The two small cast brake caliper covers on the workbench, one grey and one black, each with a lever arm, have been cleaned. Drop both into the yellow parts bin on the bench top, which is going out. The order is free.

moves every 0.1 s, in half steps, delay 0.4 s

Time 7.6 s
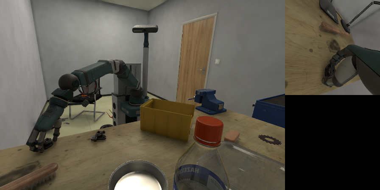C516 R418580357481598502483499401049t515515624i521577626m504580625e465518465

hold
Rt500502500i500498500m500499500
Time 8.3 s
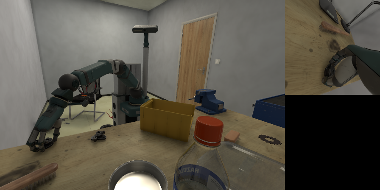C516 R418580357481598502483499401047t515514624i521574625m504580625e465518465

Ri500491499m500496500
hold
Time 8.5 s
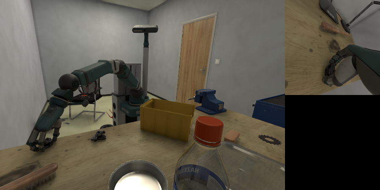C516 R418580357481598502483499401043t515518624i521574626m504578625e465518465

Rt500510499
R500504503
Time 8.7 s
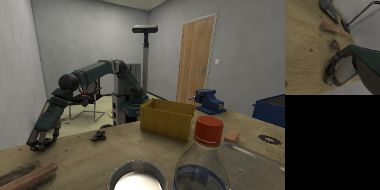C516 R418580357481598502483499401042t516519624i521573625m504578625e465518465

R503494503
R508480503i499490498m500496499
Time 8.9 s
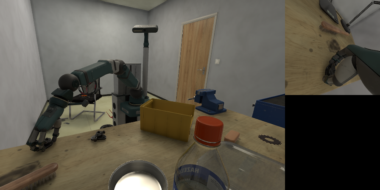C516 R418580357481598502483499401041t515519624i521573625m504577625e465518465

R521452508500496500500t501511498i499491498m501494499
R533428513501494501500t501505499i500497499
R551418518501492501500t500503499i500498500m500497500
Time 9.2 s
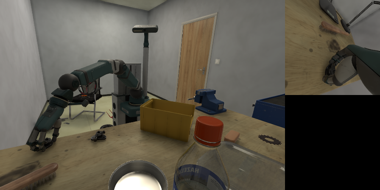C516 R418580357481598502483499401041t515519624i521573625m504577625e465518465

R565426522500490500500t499499502i500501502m500497501
R546456515m500497501
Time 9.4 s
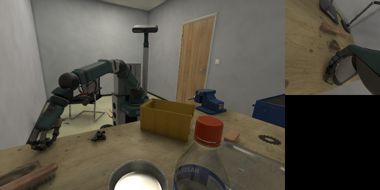C516 R419579357481598503484500401033t515524624i521567624m504576625e465517465

R517486507t500500501i500499501m500496500
R501502499t500504500i500496500m500495500
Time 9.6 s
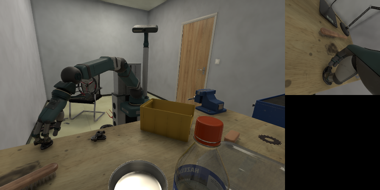C516 R422571358480598503486500401024t516529623i521563624m505572624e467514468

Rt500505500i500495500m500495500
Ri500495500m500495500
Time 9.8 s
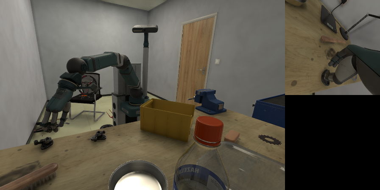C516 R429563361480598502489500401023t515529623i521563624m504571625e471509472

Rt500504500i500495500m500495500
Rt500504500i500495500m500495500
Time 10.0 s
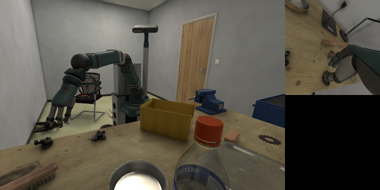C516 R431561362480598502490500400023t515528625i521564625m504569625e472507473

Rt500505500i500495500m500495500
Rt500504500i500495500m500495500
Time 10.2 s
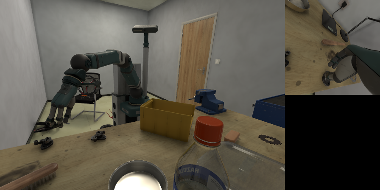C516 R431561362480598502490500400017t515531624i521561625m504566625e472507473

R499500501t500505500i500495500m500495500
R497500500t500491500i500509500m500507500
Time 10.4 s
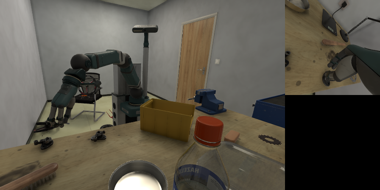C516 R431561362480598502490500400012t515533624i521558625m504563625e472508473

R492502500499504499500t500478500i500521500m500516500
R483504496497510494500t500472500i500530500m500523500
